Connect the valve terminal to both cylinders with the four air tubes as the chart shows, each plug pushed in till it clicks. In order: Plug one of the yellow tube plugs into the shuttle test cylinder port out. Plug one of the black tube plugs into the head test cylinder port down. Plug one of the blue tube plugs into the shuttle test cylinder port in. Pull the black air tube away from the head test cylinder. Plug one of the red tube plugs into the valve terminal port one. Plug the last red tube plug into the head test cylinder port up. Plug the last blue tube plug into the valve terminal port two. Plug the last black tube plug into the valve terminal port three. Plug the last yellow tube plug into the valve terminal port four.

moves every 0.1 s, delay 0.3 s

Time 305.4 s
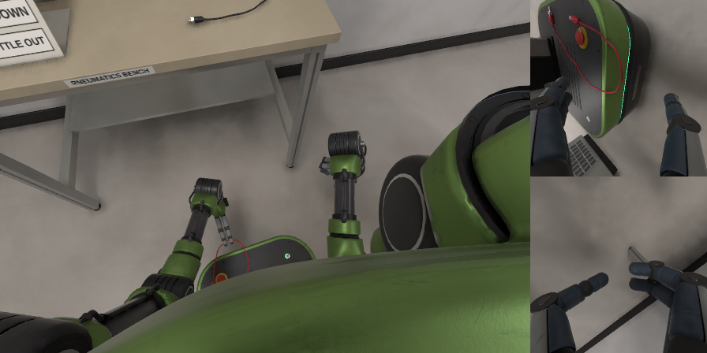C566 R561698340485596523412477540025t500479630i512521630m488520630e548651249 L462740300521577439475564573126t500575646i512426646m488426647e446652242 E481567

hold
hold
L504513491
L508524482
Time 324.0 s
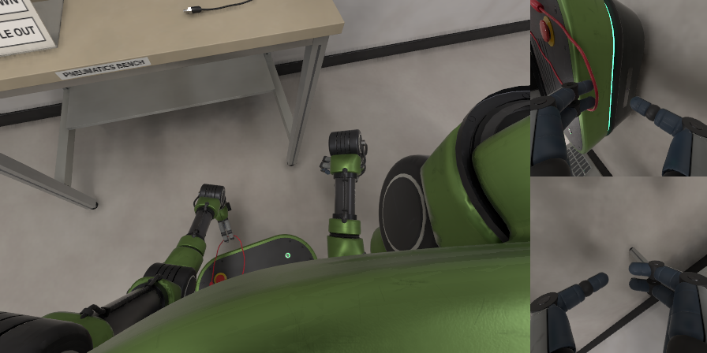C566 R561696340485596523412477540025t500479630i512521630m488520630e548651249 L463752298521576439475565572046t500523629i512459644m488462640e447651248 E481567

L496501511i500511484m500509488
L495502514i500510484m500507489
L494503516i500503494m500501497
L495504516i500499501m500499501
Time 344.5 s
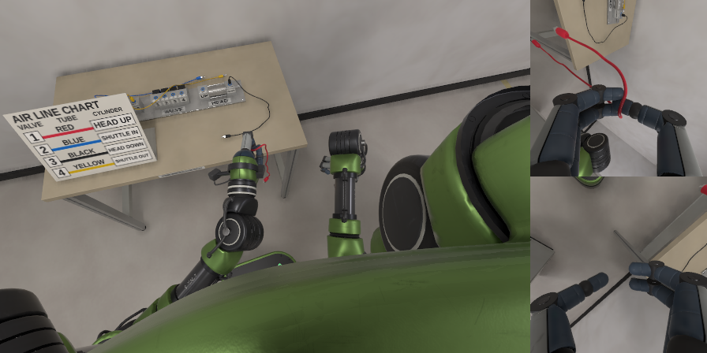C566 R561696340485596523412477540025t500479630i512521630m488520630e548651249 L496633331516548586485415550000t500501626i512498629m488498629e432651217 E481567

L516484495
hold
hold
hold
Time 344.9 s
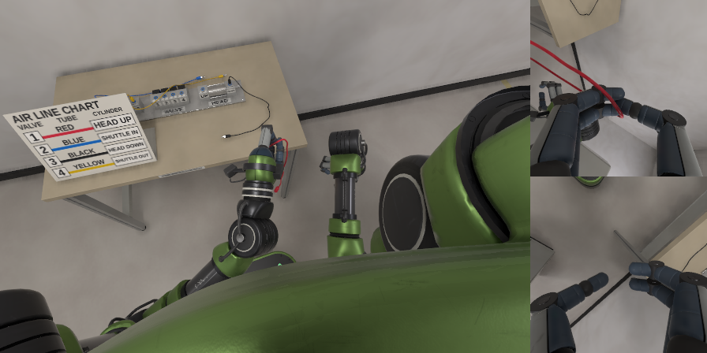C566 R561696340485596523412477540025t500479630i512521630m488520630e548651249 L509620328528535589481411541000t500501626i512498629m488498629e435652222 E481567

hold
hold
hold
hold
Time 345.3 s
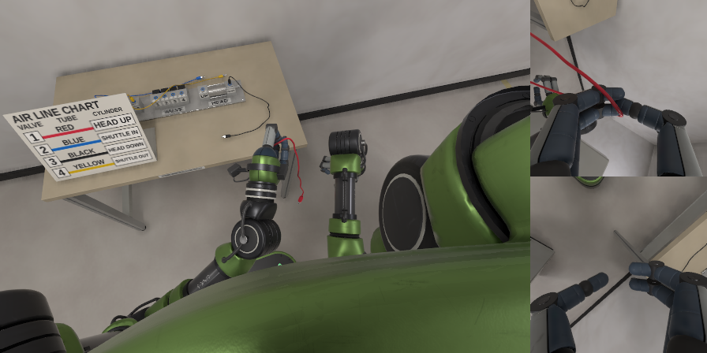C566 R561696340485596523412477540025t500479630i512521630m488520630e548651249 L510619328529534590480411540000t500501626i512498629m488498629e435652223 E481567

hold
hold
hold
hold
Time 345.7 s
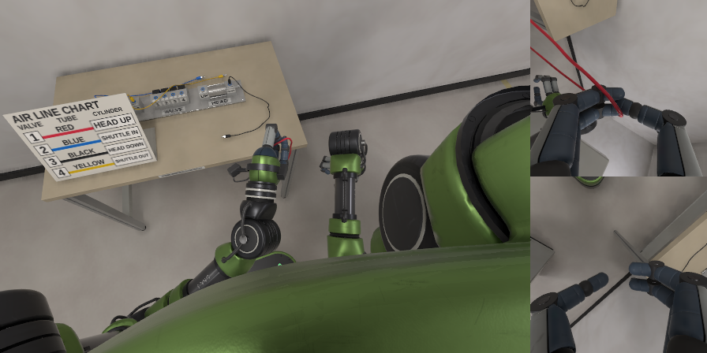C566 R561696340485596523412477540025t500479630i512521630m488520630e548651249 L510620328529534590480411540000t500501626i512498629m488498629e435652223 E481567

hold
hold
hold
hold
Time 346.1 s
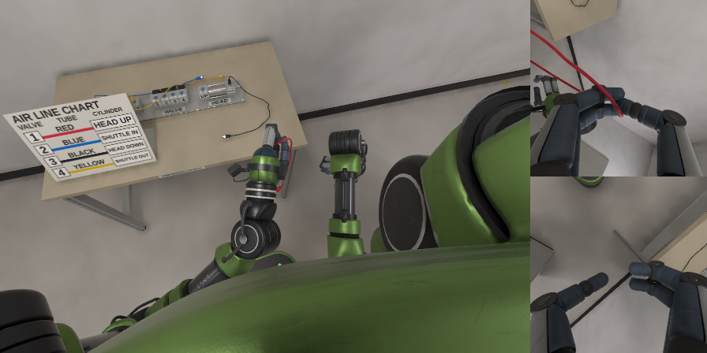C566 R561696340485596523412477540025t500479630i512521630m488520630e548651249 L510620328529534590480411540000t500501626i512498629m488498629e435652223 E481567

hold
hold
hold
hold
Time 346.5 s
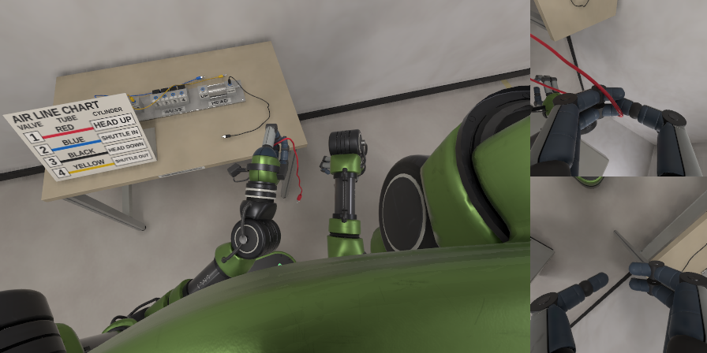C566 R561696340485596523412477540025t500479630i512521630m488520630e548651249 L510620328529534590480411540000t500501626i512498629m488498629e435652223 E481567

hold
hold
hold
hold
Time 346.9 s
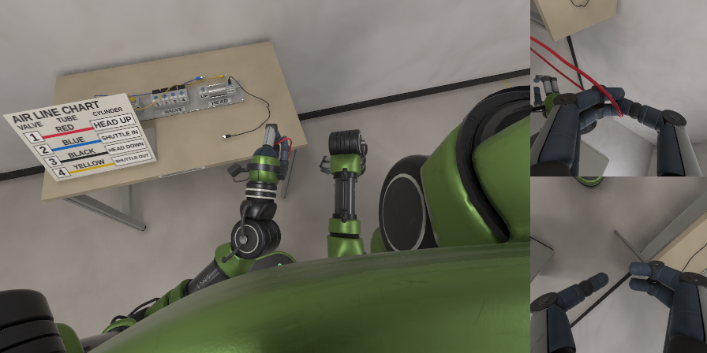C566 R561696340485596523412477540025t500479630i512521630m488520630e548651249 L510620328529534590480411540000t500501626i512498629m488498629e435652223 E481567

hold
hold
hold
hold
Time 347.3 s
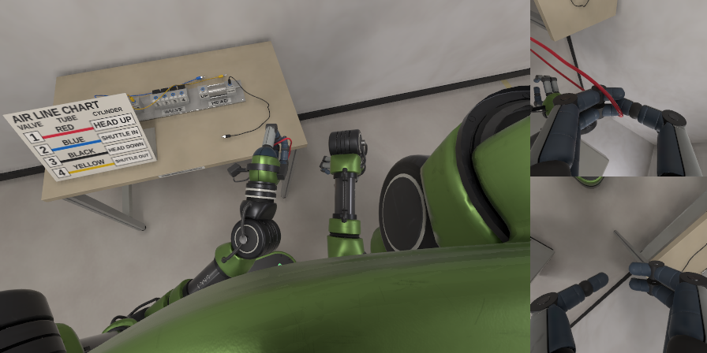C566 R561696340485596523412477540025t500479630i512521630m488520630e548651249 L510619328529534590480411540000t500501626i512498629m488498629e435652223 E481567

hold
B501500500
B507500500
B516500500
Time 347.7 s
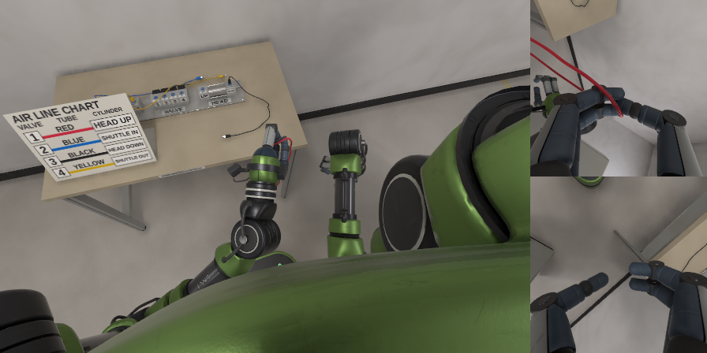C566 R561696340485596523412477540025t500479630i512521630m488520630e548651249 L510620328529534590480411540000t500501626i512498629m488498629e435652223 E481567

B527500500
B537500500
L497502506499500500500 B546499500
B553499501
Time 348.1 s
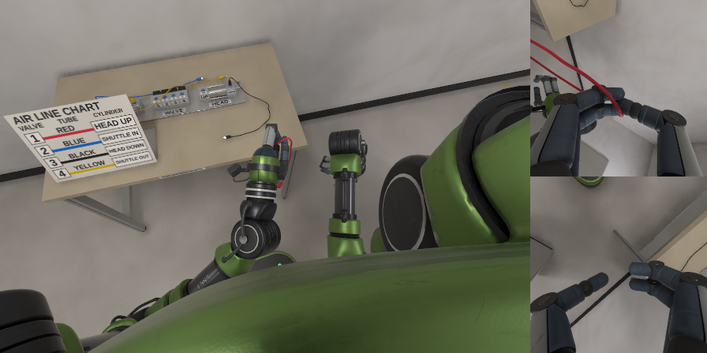C566 R561696341485596524412476540025t500479630i512521630m488520630e547651253 L509619329529533590480410539000t500501626i512498629m488498629e434652226 E481567

B559499501
B562500500
B564500500
B563500501
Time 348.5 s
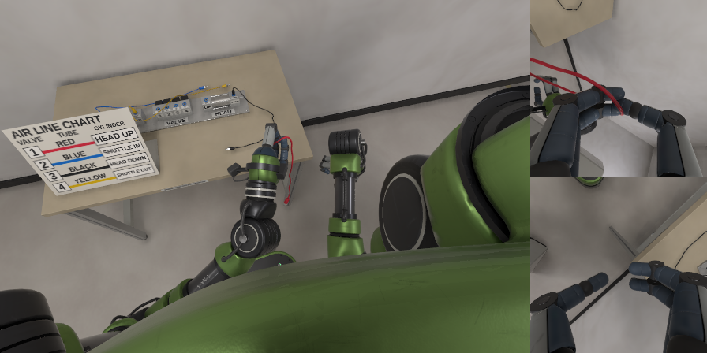C566 R561696341485596523412477540025t500479630i512521630m488520630e547651253 L509620328529534590480411540000t500501626i512498629m488498629e434652226 E481567

B561499501
B557499500
B552499500
B545500500
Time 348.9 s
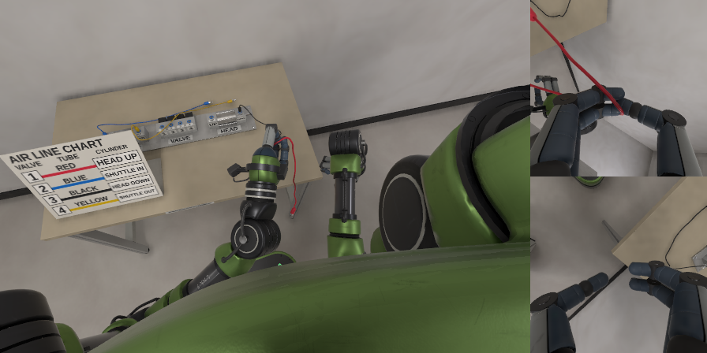C566 R561696340485596523412477540025t500479630i512521630m488520630e548651249 L509620328529534590480411540000t500501626i512498629m488498629e435652222 E481567

B536500500
B526500500
R500498496 B515500500
hold
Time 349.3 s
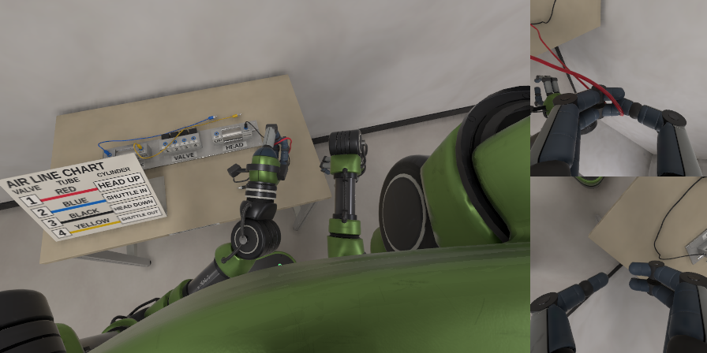C566 R561697339485596523412477540025t500479630i512521630m488520630e548651248 L510620328529534589480411541000t500501626i512498629m488498629e435652221 E481567

B501500500
B501500500
B503500500
B504500500
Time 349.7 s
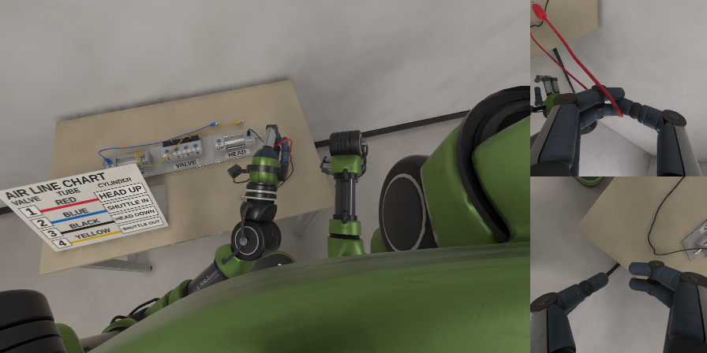C567 R561696339485596523412477540025t500479630i512521630m488520630e549651247 L510620327529534589480411540000t500501626i512498629m488498629e436652221 E481567

B505500501
B506500500
B508500500
B508500500
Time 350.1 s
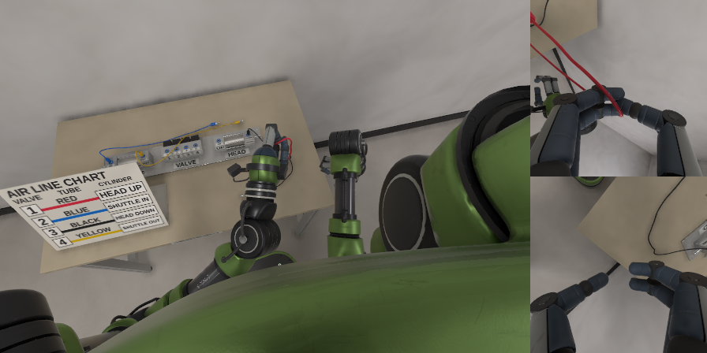C566 R561696341485596523412477540025t500479630i512521630m488520630e548651250 L509619329529534590480410540000t500501626i512498629m488498629e435652224 E481567

B508500500
B509500500
B510500500
B511500500
